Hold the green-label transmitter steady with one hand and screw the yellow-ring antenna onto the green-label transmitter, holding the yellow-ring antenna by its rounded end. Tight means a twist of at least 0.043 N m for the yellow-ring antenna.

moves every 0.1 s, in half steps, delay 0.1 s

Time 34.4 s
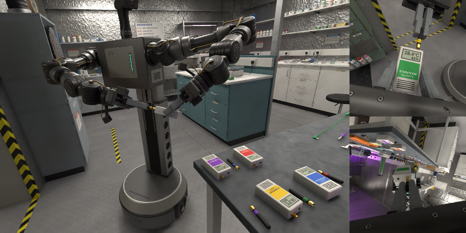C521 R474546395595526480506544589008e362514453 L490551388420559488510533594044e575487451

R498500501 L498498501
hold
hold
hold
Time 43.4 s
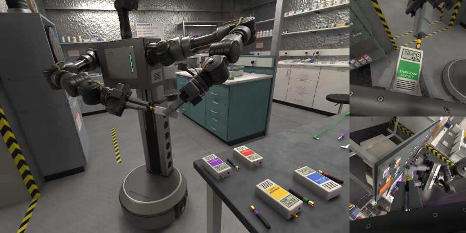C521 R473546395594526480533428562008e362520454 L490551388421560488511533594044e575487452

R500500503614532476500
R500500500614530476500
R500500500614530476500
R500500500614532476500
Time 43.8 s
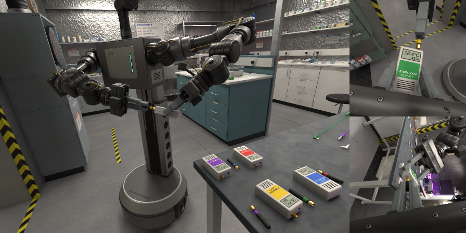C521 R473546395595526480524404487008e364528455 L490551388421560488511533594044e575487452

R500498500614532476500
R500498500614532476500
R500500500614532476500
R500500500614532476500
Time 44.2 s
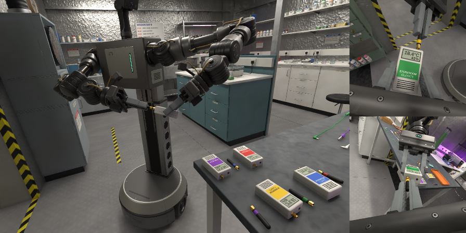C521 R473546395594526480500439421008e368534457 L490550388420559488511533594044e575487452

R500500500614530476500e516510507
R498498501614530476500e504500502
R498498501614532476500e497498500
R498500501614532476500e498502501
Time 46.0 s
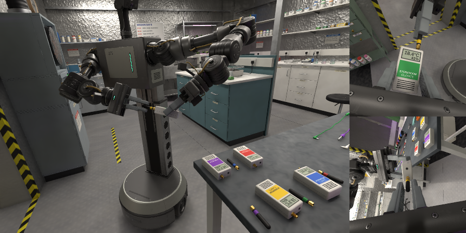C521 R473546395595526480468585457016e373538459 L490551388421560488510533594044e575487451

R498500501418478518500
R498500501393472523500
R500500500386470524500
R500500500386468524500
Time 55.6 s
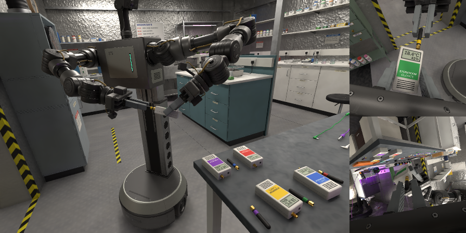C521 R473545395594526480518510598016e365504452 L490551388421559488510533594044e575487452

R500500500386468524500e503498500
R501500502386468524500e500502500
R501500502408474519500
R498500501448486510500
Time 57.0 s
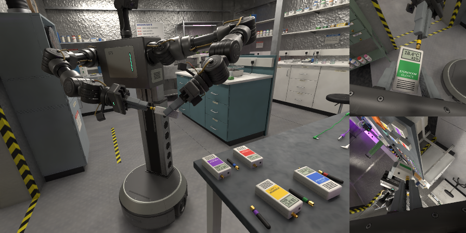C521 R473545395595526480488584554008e366503452 L490551388421560488510533594044e575486451

R498500501598528479500
R498500501613532474500
R498500501614532476500
R500500500614530476500
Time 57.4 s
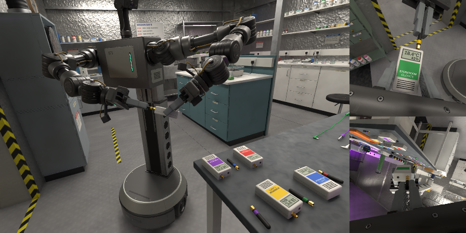C521 R473545395594526480507544589008e363508452 L490551388421560488511533594044e575487451

R500500500614530476500
R500500500614530476500
R498500501614532476500
R498500501614532476500
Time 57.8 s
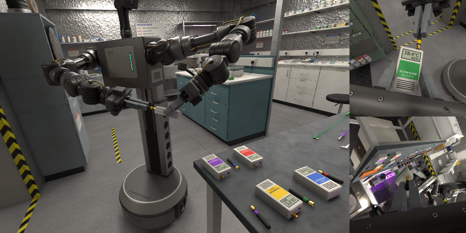C521 R473545395594526480528469591008e362516453 L490551388421560488511533594044e575487451

R500500503615532475500
R498498501614530476500
R501498502614530476500
R501498502614530476500
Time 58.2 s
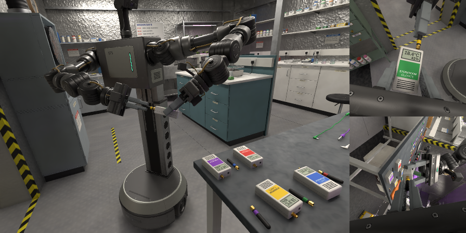C521 R473546395594526480532412535008e363524455 L490551388421560488511533594044e575487451

R501500502614532476500
R500500503614532476500
R500498503613530474500 L500500500500498500500
R498498501615530475500
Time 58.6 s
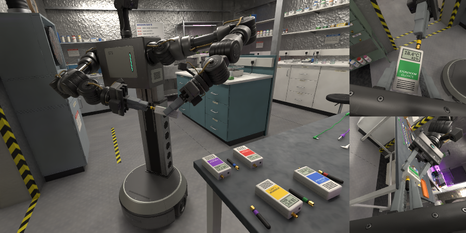C521 R473546395594526480516410459008e366531457 L490550388420559488511533594044e575487451

R500498500614530476500
R500498500614532476500e521522506
R501500502615532475500e511514504
R498498501614532476500e501504502
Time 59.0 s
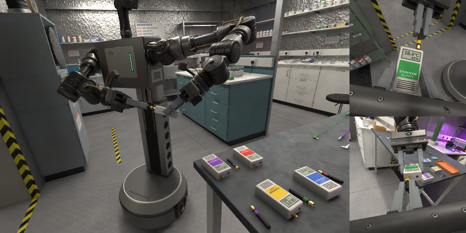C521 R473546395594526480490464407008e371537458 L490550388420559488511533594044e575487451

R498498501614530476500e498498501
R498498501614530476500e500498500
R500500500614532476500e500500500
R500498500615532475500e500500500 L500500500
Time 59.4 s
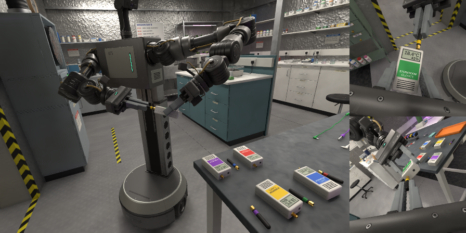C521 R473546395595526480471540413008e371537458 L490550388420559488510533594044e575487452

R500500500591526480500
R498498501551514488500e499500498
hold
hold
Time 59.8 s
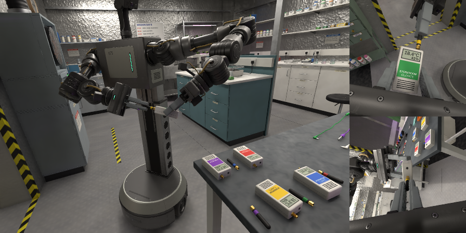C521 R473546395594526480468584457008e372538459 L490551388420559488510533594044e575487452

R500498500500500500500
hold
R500498500500500500510
R498500501500500500508
hold
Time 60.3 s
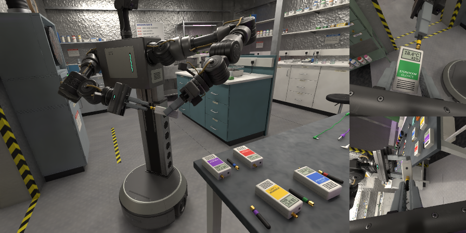C521 R473546395594526480467585458008e371537458 L490550388420559488510533594044e575487452

R498500501
R500500500493498501500
R500500500457488508500
R500500500418478518500
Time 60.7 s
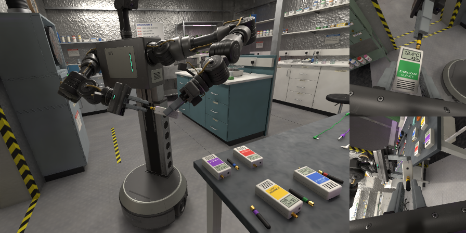C521 R473546395594526480468583455016e371537458 L490551388420559488510533594044e575487452

R498498501390470523500
R498498501386468524500
R497500500386468524500
R500498500386468524500
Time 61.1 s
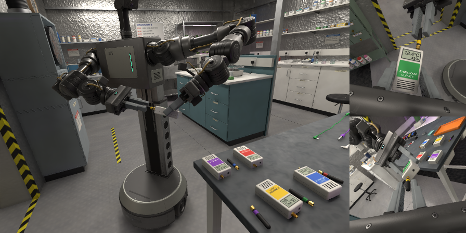C521 R473546395594526480473528408016e367533457 L490551388420559488510533594044e575487452

R500500503386468524500
R498500501383468524500e479460491
R498500501386470524500
R498498501386470524500
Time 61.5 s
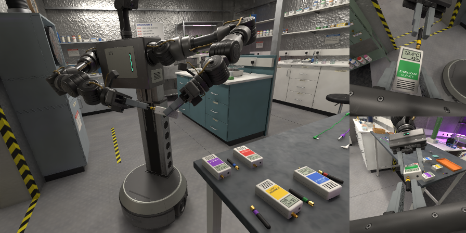C521 R473546395595526481495452412016e364526455 L490551388420559488510533594044e575487452

R500500500388470523500
R500500500385468522500
R500500500386468524500
R498498501386470524500e501452492
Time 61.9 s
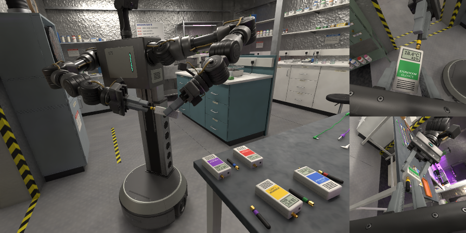C521 R473546395595526480519406471016e362519454 L490551388420559488510533594044e575487452

R498498501385468525500
R498500501386468524500
R500500500386468524500
R500500500386470524500
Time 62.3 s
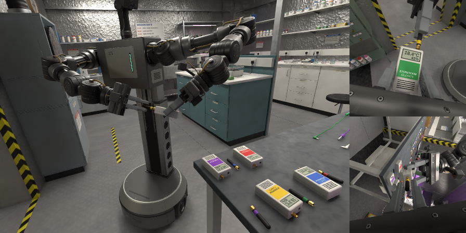C521 R473545395594526480533418547016e362510452 L490551388420559488510533594044e575487452

R500498500385470522500
R500500503385468522500e511478498
R500500503386468524500e504490499
R500500500386468524500e502498499
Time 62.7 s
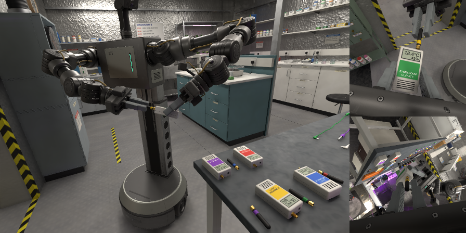C521 R473546395594526480525481595016e365504452 L490551388420559488510533594044e575487452

R499498498386468524500e497504500
R499500498386468524500e499502498
R498498501386470524500e498500501 Le503502503
R500500503392470522500e503496500
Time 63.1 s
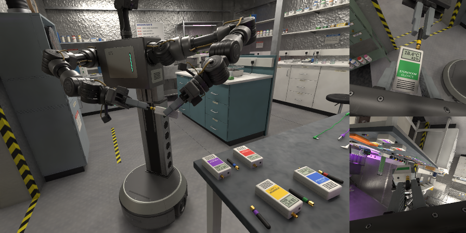C521 R473545395594526480502555584016e365504452 L490551388420559488510533594044e575487452

R500500503428480514500
R500500500468490506500
hold
R500500500500500500484
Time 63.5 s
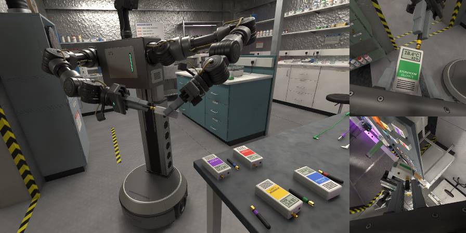C521 R473545395595526480488584554016e366503452 L490551388420559488510533594044e575487452

R498500501
hold
hold
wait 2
R500500500543512492500
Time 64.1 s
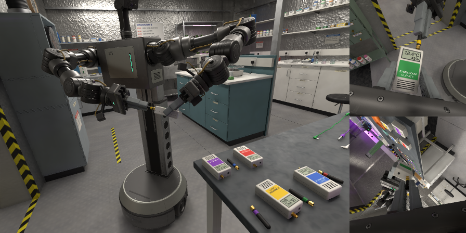C521 R473546395595526480488584554008e366503452 L490551388420559488510533594044e575487452

R498498501585524482500
R498498501612532477500
R498500501612532477500
R498500501614532476500
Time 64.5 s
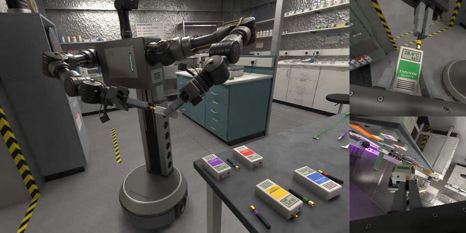C521 R473545395594526480503552585008e364507452 L490551388420559488510533594044e575487452

R500500500615532475500
R500500500614532476500
R498500501608530476500
R498500501585524482500
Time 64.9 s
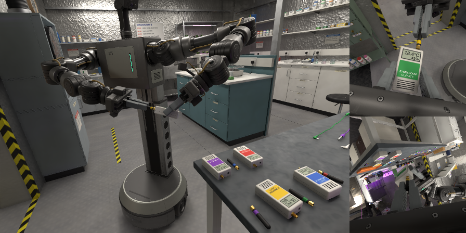C521 R473545395594526480526477594008e362515453 L490551388420559488511533594044e575487452

R498500501559516486500
R498500501542510490500
R500500503538510491500
R498498501539510493500
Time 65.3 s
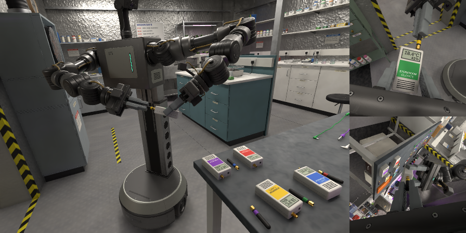C521 R473546395595526480532435569008e362520454 L490551388420559488511533594044e575487452

R500498503543512492500
R501500502565518486500
R501500502591524480500
R498500501608528476500
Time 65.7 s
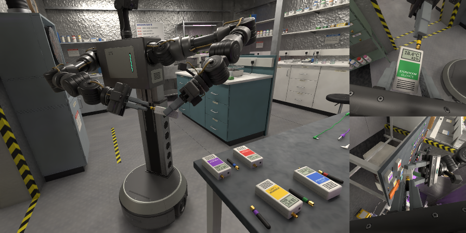C521 R473546395594526480533416542008e362523454 L490551388420559488511533594044e575487452

R498498501614530476500
R500498503614530476500
R501498502614532476500
R501500502614532476500
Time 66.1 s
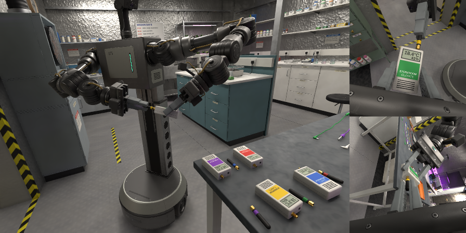C521 R473546395594526480519407468008e366530456 L490550388420559488511533594044e575487452

R498498501468490506500 L498498501500500500500
hold
hold
R498500501 L498500501
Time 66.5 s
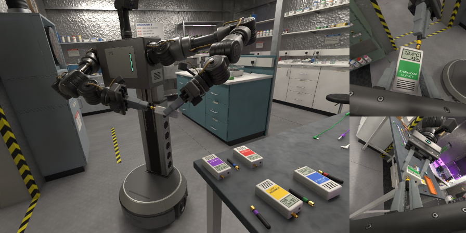C521 R473545395594526480516410459008e366531456 L490550388420559488511533594044e575487452

hold
R500500500516504497500
R500500500556516489500
R500498500594526480500
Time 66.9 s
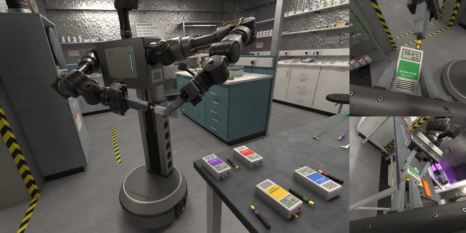C521 R473546395594526480517410460008e366531456 L490550388420559488511533594044e575487452

R500498500612532477500
R500498500614532476500
R500500500615532475500e515516505
R500500500605530475500e504506502
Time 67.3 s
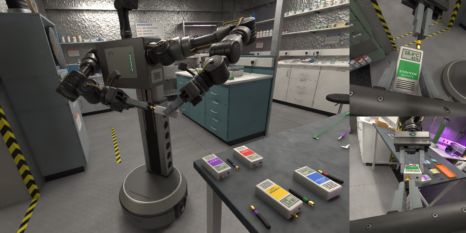C521 R473545395594527480494455411008e371536458 L490550388420559488510533594044e575487452

R498500501578522483500
R498498501553514488500e499496498
R500500500540510492500
R500498500538510491500
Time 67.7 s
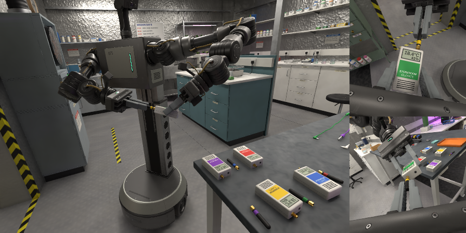C521 R473546395594526480477511403008e372537458 L490550388420559488510533594044e575487452

R500498500539512493500e504504502
R500498500533510493500
R500498500520506496500
hold
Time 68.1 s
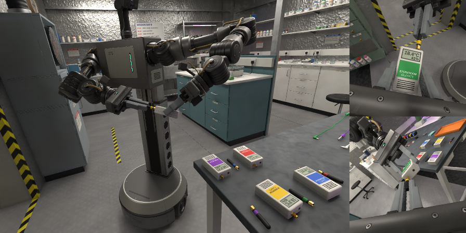C521 R473546395594527480471535411008e372537458 L490550388420559488510533594044e575487452

hold
R500500500 L500500500500500500500
hold
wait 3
R498500501516504497500e496496498
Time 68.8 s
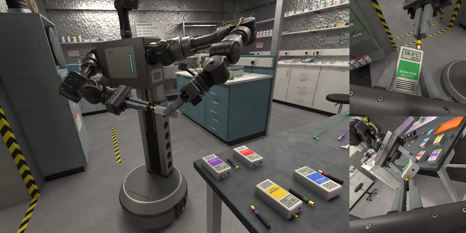C521 R473546395594527480471538412008e372537458 L490550388420559488510533594044e575487452

R498500501532508494500
R498498501540510492500e497494497
R500498500539510490500e494496500
R500498500533510493500
